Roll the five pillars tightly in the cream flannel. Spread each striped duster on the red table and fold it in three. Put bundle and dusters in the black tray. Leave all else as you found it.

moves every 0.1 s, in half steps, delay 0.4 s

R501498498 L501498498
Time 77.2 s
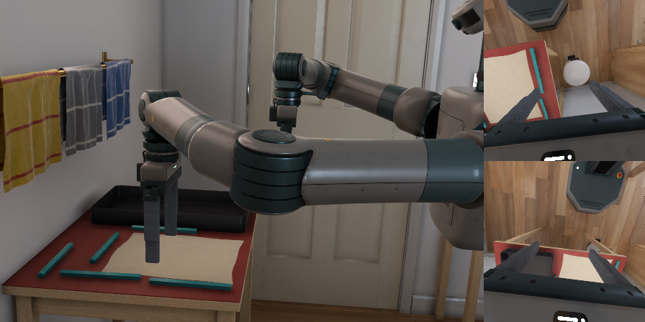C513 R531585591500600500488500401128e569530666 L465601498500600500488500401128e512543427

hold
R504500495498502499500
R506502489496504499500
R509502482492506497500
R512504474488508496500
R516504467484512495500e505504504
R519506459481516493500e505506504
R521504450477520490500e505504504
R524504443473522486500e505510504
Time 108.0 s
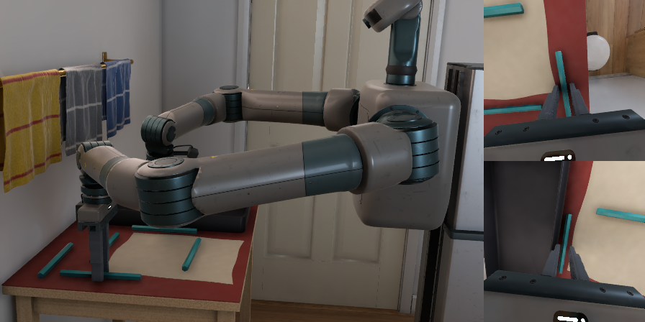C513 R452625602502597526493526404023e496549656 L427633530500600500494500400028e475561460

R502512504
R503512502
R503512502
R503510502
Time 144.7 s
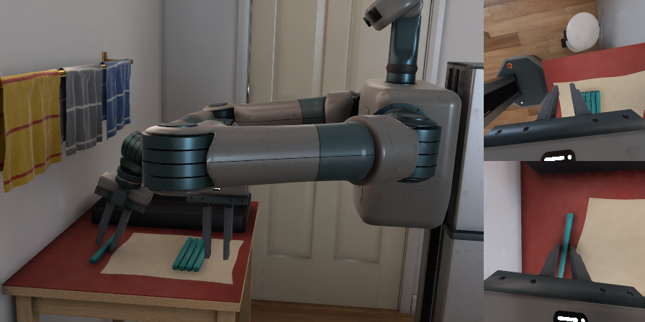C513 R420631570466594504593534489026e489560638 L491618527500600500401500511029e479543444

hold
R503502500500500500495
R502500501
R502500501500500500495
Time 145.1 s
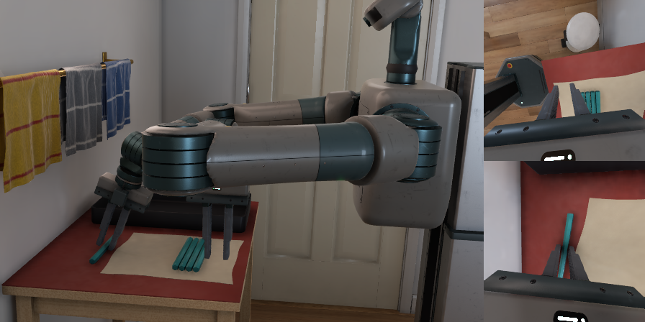C513 R420631570466594504593534489021e489560638 L491618527500600500401500511029e479543444

hold
R502498501499500502496
hold
R502498501500500500496
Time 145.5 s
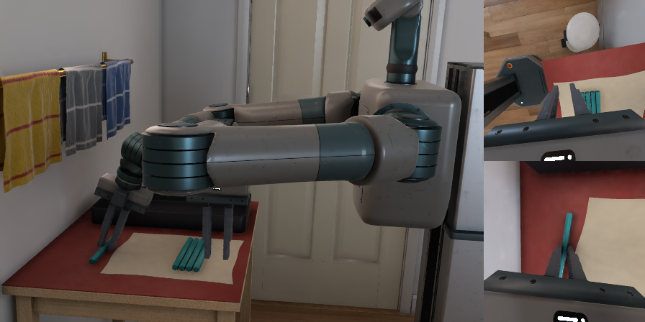C513 R420632570466594504593534489014e489561638 L491618527500600500401500511029e479543444

R502498501500500500505
hold
hold
R507484501
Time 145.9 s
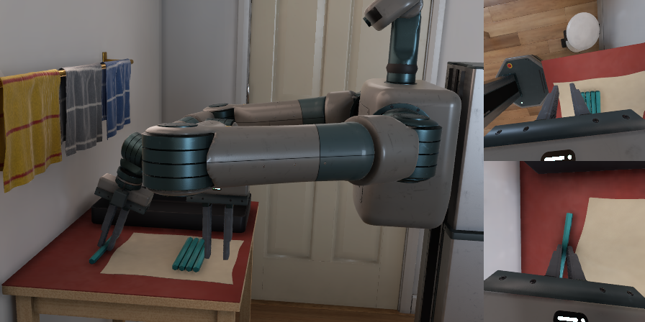C513 R420632570466594504593534489013e490561638 L491618527500600500401500511029e479543444

R516468499
R530454498
R542452497501500496500
R559460495499500489500
R573472493498500483500
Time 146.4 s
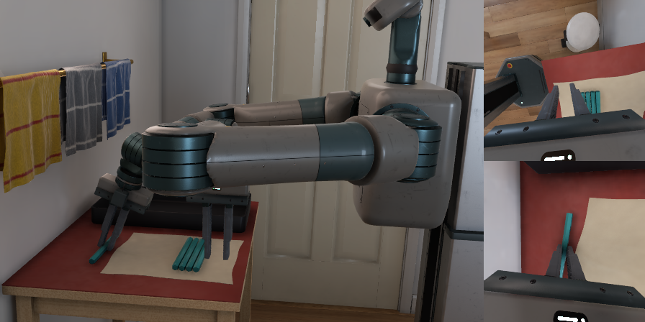C513 R420631570466594504593534489013e490561638 L491618527500600500401500511029e479543444

R585484492497500480500
R590490491499500479500
R593494491499500479500e503496510
R593494491497500478500
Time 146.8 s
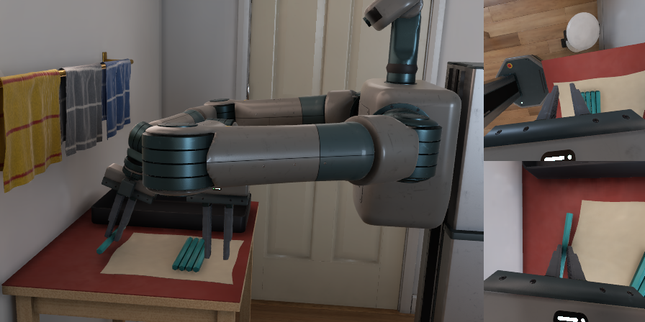C513 R426624569468595504594533489013e490557641 L491618527500600500401500511029e479543444

R595494492497500478500
R595494492497500478500
R595496492499500479500
R593498491499500479500
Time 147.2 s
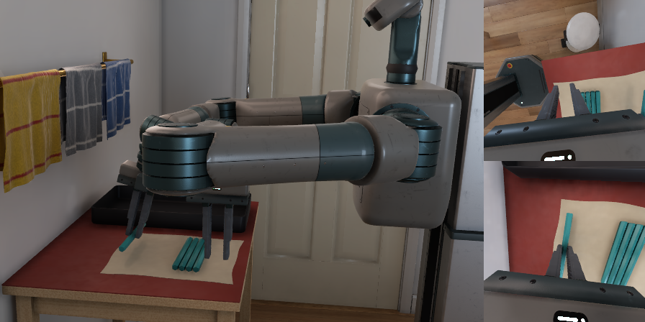C513 R442622567479598503597521489013e491556643 L491618527500600500401500511029e479543444

R589506490499500482500
R580516491498500483500
R562524495
R542526497
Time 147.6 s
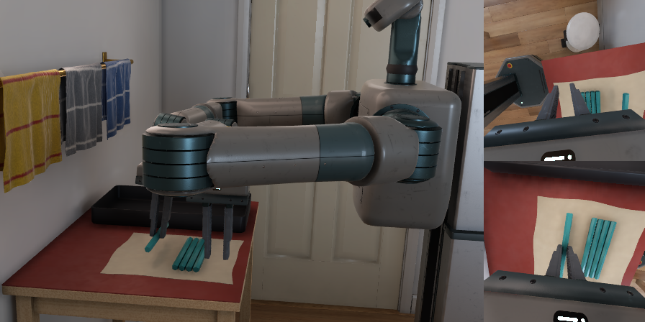C513 R455622566490599501599510489013e491557645 L491618527500600500401500511029e479543444

R524518498
hold
hold
hold
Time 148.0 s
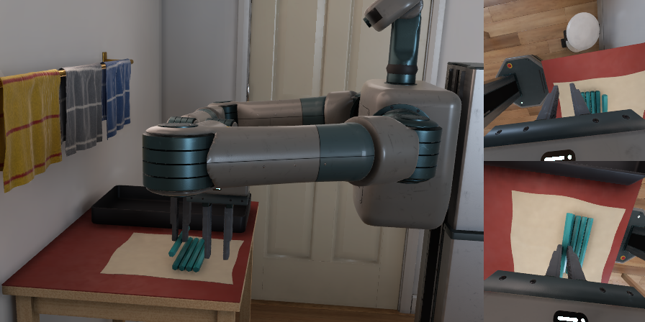C513 R469625565500600500599500488013e492561646 L491618527500600500401500511029e479543444

hold
hold
hold
hold
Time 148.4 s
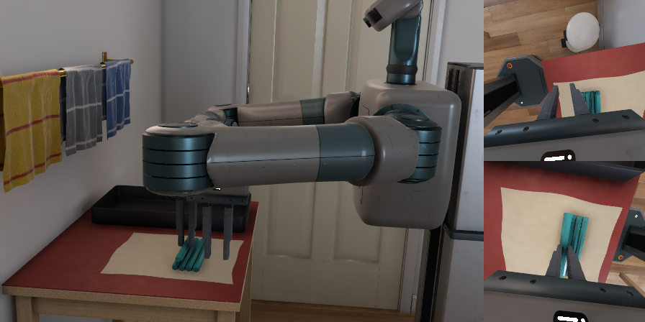C513 R471627564500600500599500488013e492562646 L491618527500600500401500511029e479543444

hold
hold
R502500501
R503502500
R503504500
R503506500
R503506500
R502506501
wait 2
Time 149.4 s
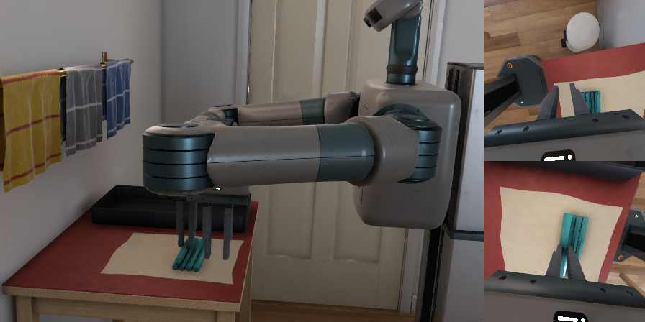C513 R471627564500600500599500488013e492562646 L491618527500600500401500511029e479543444

hold
R503498500500500500510
R503498500500500500505
hold
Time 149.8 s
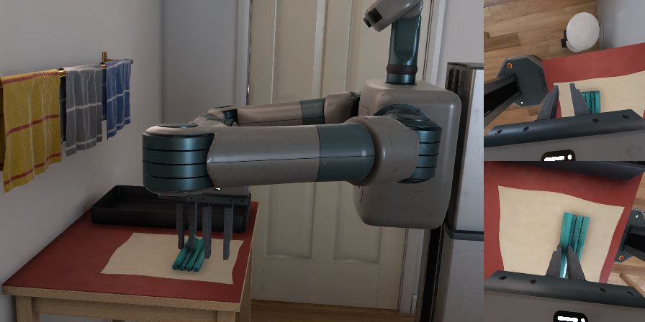C513 R471628564500600500599500489013e493563646 L491618527500600500401500511029e479543444

hold
hold
hold
hold
hold
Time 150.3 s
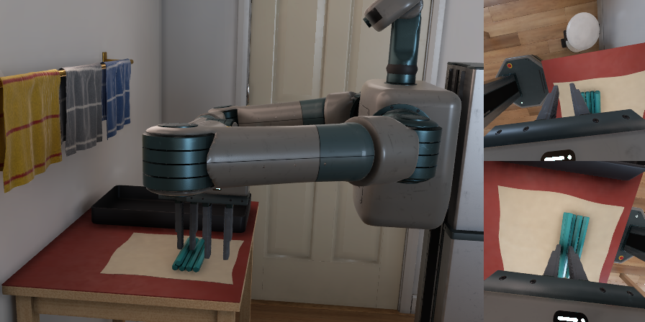C513 R471628564500600500599500489018e493563646 L491618527500600500401500511029e479543444

R502488501
R502478501
R502464501
R502456501
R503458500
R503466500
hold
R502490501
